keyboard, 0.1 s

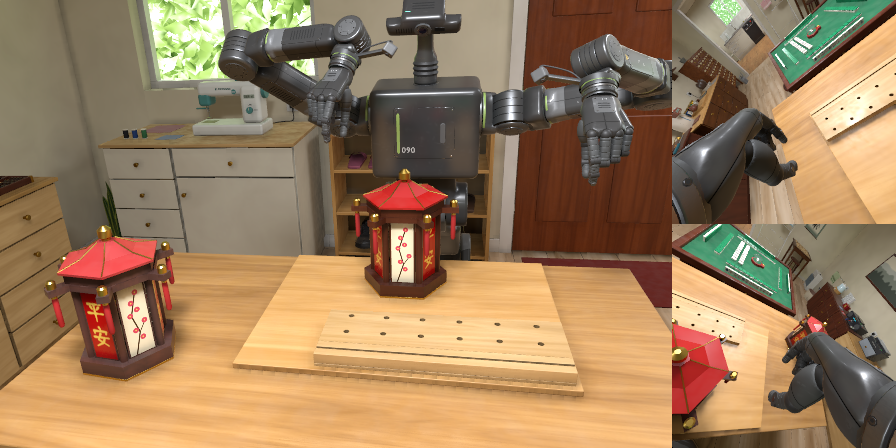R -15 245 1142, -3 100 -5, -52 -6 -85, 32, tips 15 14 124, 15 79 126, 7 43 74, -10 40 66, -22 39 59. L 439 298 930, -2 100 -6, 20 6 98, 18, tips 15 -23 124, 15 -70 126, 6 -43 74, -10 -40 66, -22 -39 60. Base. Camera 589, -2 37 93, 100 6 0

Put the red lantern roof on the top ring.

R> a2 x1 L> x1
